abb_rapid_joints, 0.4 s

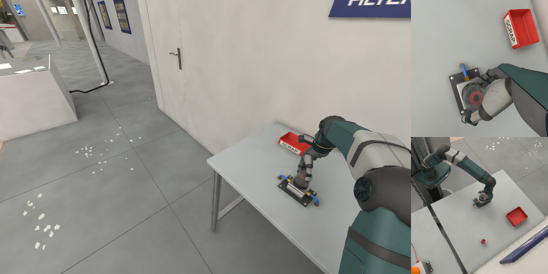R joints -6 34 74 71 -2, 593 68 90, -60 -8 -80, 79 11 -60, 77, tips 15 1 124, 21 93 125, 4 93 125. Torso joints 511. Base. Camera 16 215 626, 69 39 -61, 49 -87 0
MoveAbsJ [-5.8,34.5,74.1,71.4,-2.0], vmax, fine, tool0;
g_MoveTo 77.5;
Set_thumb [15.4,0.6,124.2];
Set_index [21.4,93.3,125.2];
Set_middle [4.0,92.9,125.3];
Set_torso [510.5];
Set_base [0.0,0.0,0.0];

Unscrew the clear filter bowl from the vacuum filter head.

MoveAbsJ [-3.2,29.8,81.6,68.7,49.5], vmax, fine, tool0;
g_MoveTo 77.0;
Set_thumb [15.4,0.9,124.2];
Set_index [21.5,93.3,125.2];
Set_middle [3.9,93.0,125.3];
